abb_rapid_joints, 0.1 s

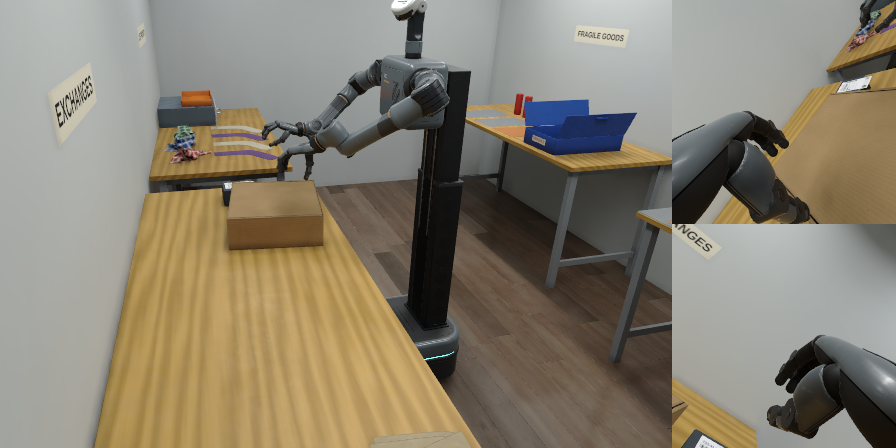R joints 0 76 -41 105 -73 -42 144, 563 -321 270, 79 1 -62, 62 -1 79, 26, tips 17 25 123, 25 68 124, 6 68 125, -14 68 121. L joints 62 85 -93 122 10 -16 76, 546 161 280, 20 -15 -97, -79 56 -26, 70, tips 17 -4 124, 27 -90 125, 6 -90 125, -16 -90 121. Torso joints 819. Base. Camera 899 1868 860, -26 -87 -41, -96 28 1
T_ROB_R: MoveAbsJ [-0.4,75.7,-40.7,104.9,-73.0,-42.2,144.3], vmax, fine, tool0;
T_ROB_R: g_MoveTo 26.2;
T_ROB_R: Set_thumb [17.0,25.2,123.5];
T_ROB_R: Set_index [25.4,67.6,124.4];
T_ROB_R: Set_middle [5.6,68.2,124.9];
T_ROB_R: Set_ring [-14.5,68.0,121.0];
T_ROB_L: MoveAbsJ [61.8,85.2,-93.2,122.3,9.8,-15.9,76.5], vmax, fine, tool0;
T_ROB_L: g_MoveTo 69.7;
T_ROB_L: Set_thumb [17.0,-3.8,123.8];
T_ROB_L: Set_index [27.5,-89.8,124.7];
T_ROB_L: Set_middle [5.6,-90.2,124.6];
T_ROB_L: Set_ring [-16.5,-90.3,121.3];
Set_torso [819.1];
Set_base [0.0,0.0,0.0];

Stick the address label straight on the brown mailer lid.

T_ROB_R: MoveAbsJ [-0.6,76.3,-40.4,105.6,-72.2,-42.2,143.9], vmax, fine, tool0;
T_ROB_R: g_MoveTo 26.3;
T_ROB_R: Set_thumb [16.7,25.7,123.2];
T_ROB_R: Set_index [25.2,67.2,124.3];
T_ROB_R: Set_middle [5.6,68.4,124.9];
T_ROB_R: Set_ring [-14.1,68.2,121.1];
T_ROB_L: MoveAbsJ [68.2,87.7,-96.6,125.3,16.0,-16.4,73.3], vmax, fine, tool0;
T_ROB_L: g_MoveTo 70.0;
T_ROB_L: Set_thumb [16.7,-3.3,123.8];
T_ROB_L: Set_index [27.4,-90.1,124.7];
T_ROB_L: Set_ring [-16.7,-90.0,121.3];
Set_torso [795.0];
